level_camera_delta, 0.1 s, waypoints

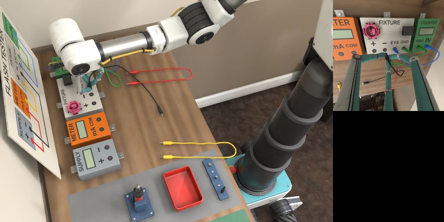R -218 881 680, 3 97 24, 19 -24 95, 6, tips 0 -17 199, 4 3 197, -5 3 198. Base. Camera 981, 4 84 55, 100 -5 0

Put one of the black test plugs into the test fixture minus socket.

R499500500500499499501t500514496i485490493m515491493 B500500500
